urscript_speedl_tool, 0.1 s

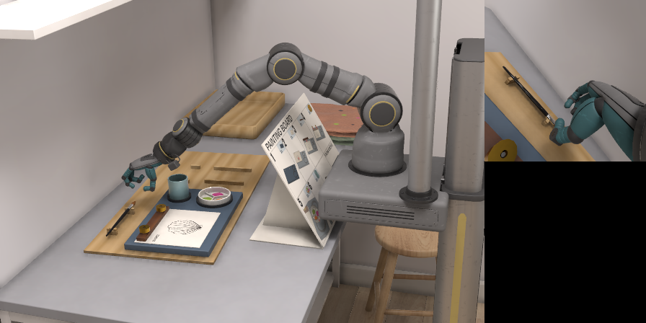R -314 798 1749, -21 98 3, -97 -22 13, 13, tips 14 20 90, 15 56 91, 5 36 62. Base. Camera 885, -2 38 92, 100 4 0

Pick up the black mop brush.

speedl(in_tool([0.070, 0.055, 0.080, -0.07, -0.02, 0.23]), a=5)
rq_move(212)
set_thumb([0.004, 0.034, -0.003])
set_index([0.000, 0.000, 0.000])
set_middle([0.000, 0.000, 0.000])
set_base([0.000, 0.000, 0.00])
